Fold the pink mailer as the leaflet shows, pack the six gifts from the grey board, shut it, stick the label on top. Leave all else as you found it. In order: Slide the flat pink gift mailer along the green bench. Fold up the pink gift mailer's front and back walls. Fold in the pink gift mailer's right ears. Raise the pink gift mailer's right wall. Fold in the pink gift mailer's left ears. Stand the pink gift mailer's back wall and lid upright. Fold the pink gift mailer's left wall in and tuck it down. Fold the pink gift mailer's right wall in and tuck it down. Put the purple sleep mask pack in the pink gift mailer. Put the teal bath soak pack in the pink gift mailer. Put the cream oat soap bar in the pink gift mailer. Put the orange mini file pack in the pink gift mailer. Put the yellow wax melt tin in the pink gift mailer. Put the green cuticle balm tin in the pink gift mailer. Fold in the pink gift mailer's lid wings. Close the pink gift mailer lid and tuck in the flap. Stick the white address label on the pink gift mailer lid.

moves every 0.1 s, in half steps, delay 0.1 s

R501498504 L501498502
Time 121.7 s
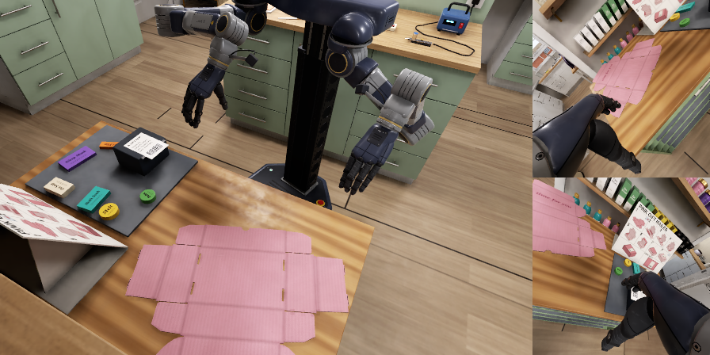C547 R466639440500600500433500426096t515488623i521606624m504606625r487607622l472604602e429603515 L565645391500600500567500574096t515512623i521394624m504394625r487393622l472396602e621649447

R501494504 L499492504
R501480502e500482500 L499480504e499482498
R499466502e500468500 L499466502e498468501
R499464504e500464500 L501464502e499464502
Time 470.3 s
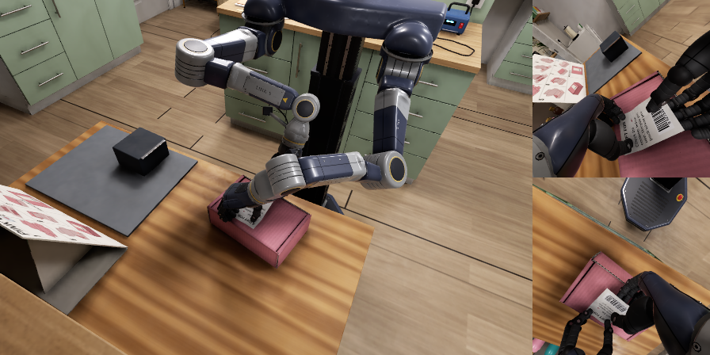C547 R507660389447541426524591533026t515527624i521566625m503570626r487567622l473569610e460598436 L494665371504600497589495455037t515479624i521427625m504428625r487427621l472425609e579639387

R521484529502502499500
R530472541507502496500m501496499e510484494 Li500494501
R536460551510500494500e513478495
R541446557513500490500m500497499e511480496
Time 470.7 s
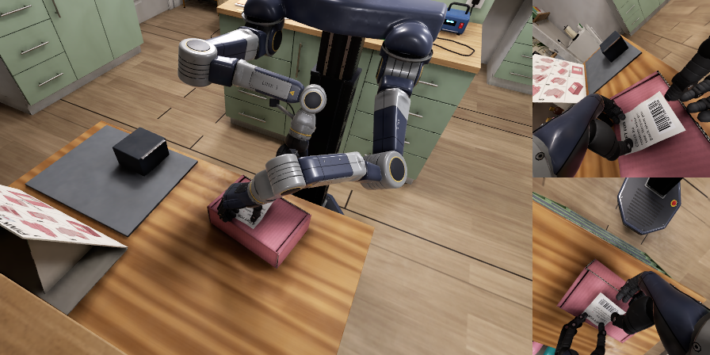C547 R513657396447543427525590535026t515527624i521566625m504570626r487567622l473569610e463596435 L494665371504600497589495455037t515479624i521427625m504428625r487427621l472425609e579639387

R541440557515500489500e511480496 Lm499494502
R534450548515500489500m500499500e510484497
R523464533511500491500
R512480516 Li501495501
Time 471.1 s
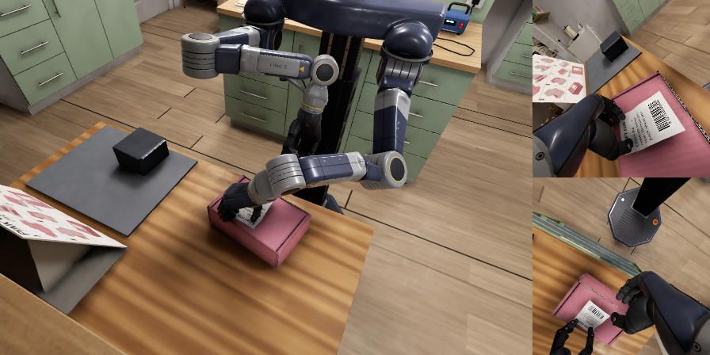C547 R521646408452554431532584544024t515527624i521566625m504567626r487567622l473569610e466592434 L494665371504600497589495455037t515479624i521427625m504427625r487427621l472425609e579639387

R502494503502502499500
hold
hold
L501520502
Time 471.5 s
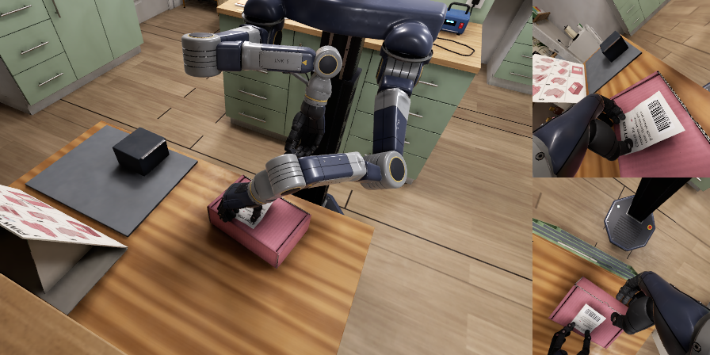C547 R523643410452557433534582546024t515527624i521566625m504566626r487567622l473569610e466591434 L494665371504600497589495455037t515479624i521427625m504427625r487427621l472425609e579639387

hold
R497500499
hold
hold
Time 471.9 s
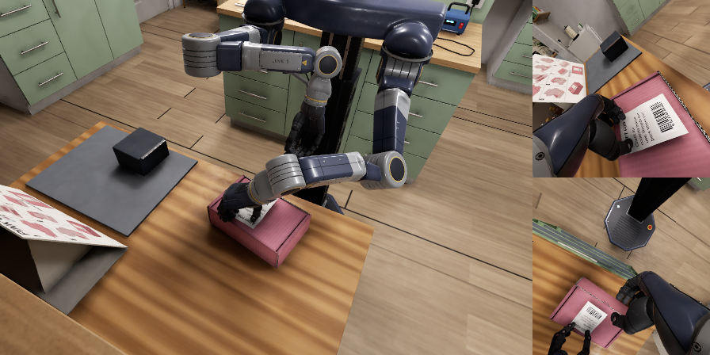C547 R523643410452557433533582546024t515527624i521566625m504566626r487567622l473569610e466591434 L494665371504600497589495455037t515479624i521427626m504427625r487427621l472425609e579639387

Li500496501
hold
hold
hold
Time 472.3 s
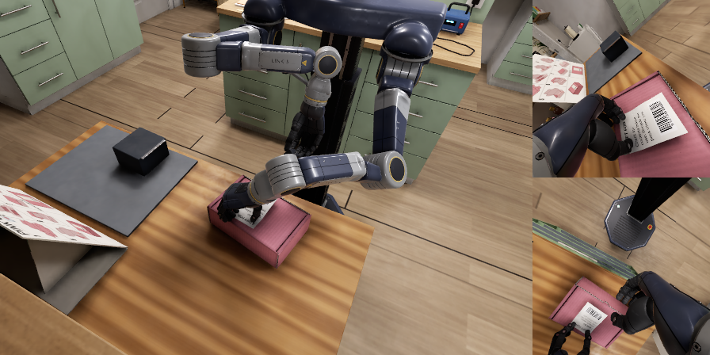C547 R523643410452557433534582546024t515527624i521566625m504566626r487567622l473569610e466591434 L494665371504600497589495455037t515479624i521427626m504427625r487427621l472425609e578639387

hold
hold
L501510502m499495503
L502498503i501496501
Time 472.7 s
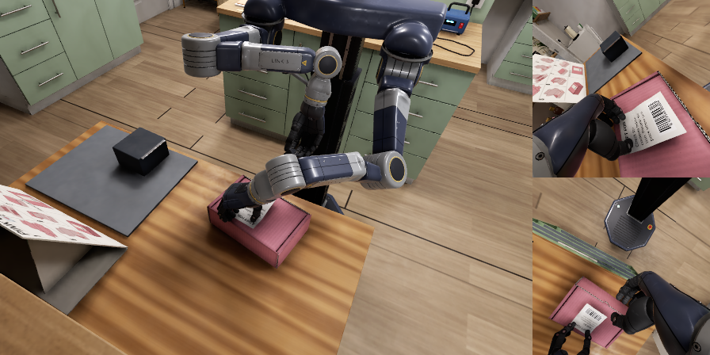C547 R523643410452557433534582546024t515527624i521566625m504566626r487567622l473569610e466591434 L494665371504600497589495455037t515479624i521427626m504427625r487427621l472425609e578639387

R498500501 L509486511e508490493
L515476523i500502499m500496501
L523482533i499504499m501502499
L528498537m501504497
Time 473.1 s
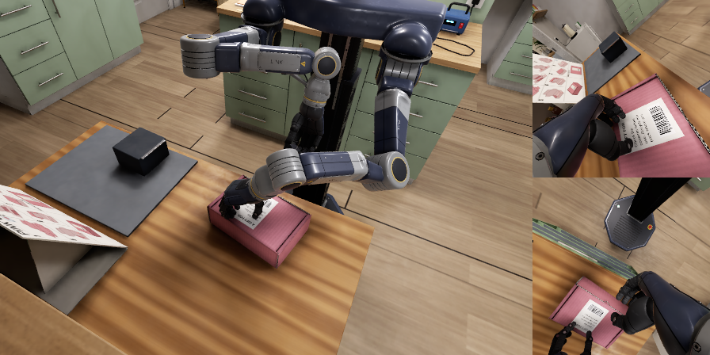C547 R522643409452557434534582547024t515527624i521566625m504566626r487567622l473569610e466591434 L495662373506600497589493455041t515479624i522424626m503423628r487427621l472425609e580638386

L519516526m500504498
L507526512
L501526506m500501500
L501518502
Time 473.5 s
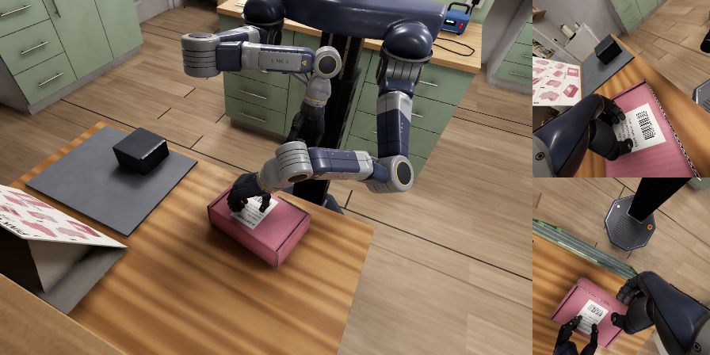C547 R523643410452557433534582546024t515527624i521566625m504566626r487567622l473569610e466591434 L499665378506600497589493455037t515479624i521427626m504427625r487427621l472425609e584642387

L503514501
L504510500
L506496503
L509480508
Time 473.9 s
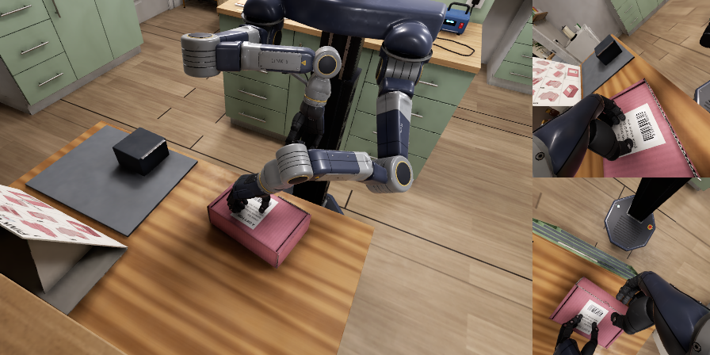C547 R523643410452557433534582546024t515527624i521566625m504566626r487567622l473569610e466591434 L499665378505600497589494455036t515479624i521429625m504428625r487427621l472425609e584643388

L517474522
L524480535
L525498536
L520512528
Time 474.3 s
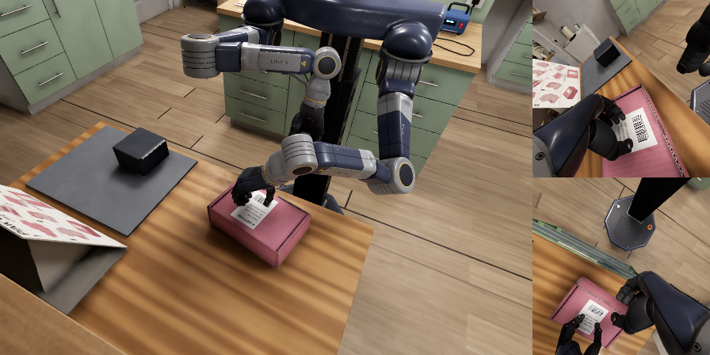C547 R523643409452557433534582546024t515527624i521566625m504566626r487567622l473569610e466591434 L502662382506600497589493455037t515479624i521428626m504428625r487427621l472425609e587644388

L511524515
L503528505
L499520503e505504502
L501512502
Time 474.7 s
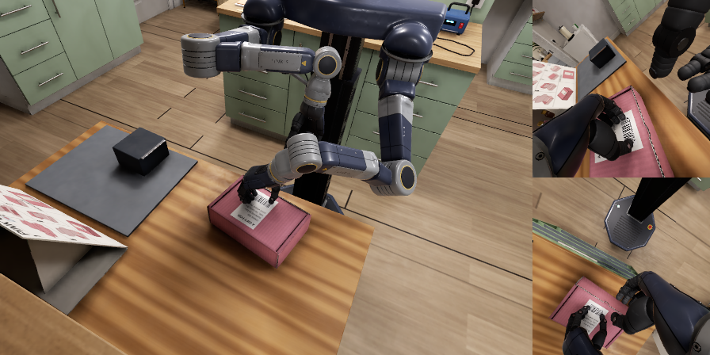C547 R523643409452557433534582546024t515527624i521566625m504566626r487567622l473569610e466591434 L505666386506600497589494455036t515479624i521428625m504428625r487427621l472425609e589648390

L503504501
L503492501
L506468499i501499500
L515444494500498500500
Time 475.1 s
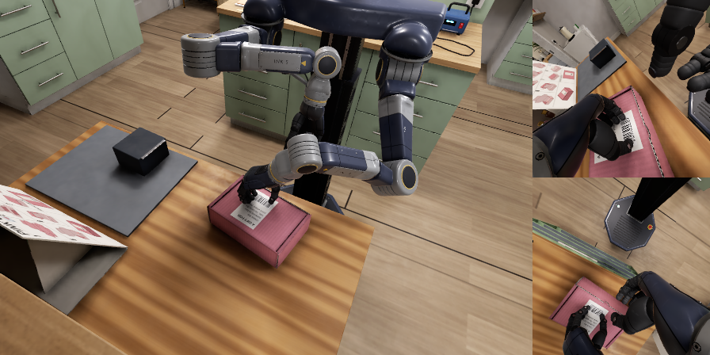C547 R523643409452557433534582546024t515527624i521566625m504566626r487567622l473569610e466591434 L505665386506600497589493455036t515479624i521428626m504428625r487427621l472425609e590647390

L541440484500492504500
L569446472502486508500
L592458460503482510500
L604466453506480510500e578512511
